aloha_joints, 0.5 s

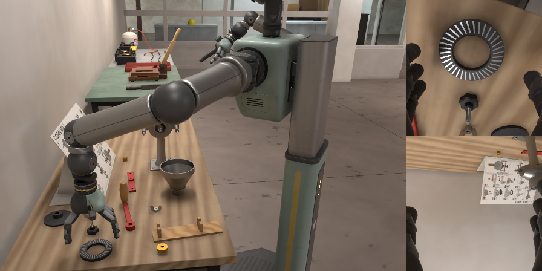R joints 149 95 -122 113 -71 30 -21, 490 -370 399, 45 60 -66, -81 59 -1, 126, tips 0 -75 145, 23 74 147, 0 74 147, -23 74 147. L joints 96 93 -117 88 -68 1 -46, 340 635 59, 0 -2 -100, 66 75 -1, 113, tips 0 66 145, 23 -65 147, 0 -64 147, -23 -65 147. Torso joints 713. Base. Camera -348 1242 696, 44 -82 -36, -88 -48 1
[1.669, 1.625, -2.048, 1.537, -1.189, 0.024, -0.800, 0.90, 0.000, 0.066, 0.145, 0.023, -0.065, 0.147, 0.000, -0.064, 0.147, -0.023, -0.065, 0.147, 2.594, 1.650, -2.121, 1.970, -1.238, 0.532, -0.361, 1.00, 0.000, -0.075, 0.145, 0.023, 0.074, 0.147, 0.000, 0.074, 0.147, -0.023, 0.074, 0.147, 0.713, 0.000, 0.000, 0.000]

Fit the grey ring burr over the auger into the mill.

[1.650, 1.620, -2.061, 1.537, -1.157, 0.027, -0.795, 0.83, 0.000, 0.062, 0.145, 0.023, -0.061, 0.147, 0.000, -0.060, 0.147, -0.023, -0.061, 0.147, 2.594, 1.650, -2.121, 1.970, -1.238, 0.532, -0.361, 1.00, 0.000, -0.075, 0.145, 0.023, 0.074, 0.147, 0.000, 0.074, 0.147, -0.023, 0.074, 0.147, 0.713, 0.000, 0.000, 0.000]
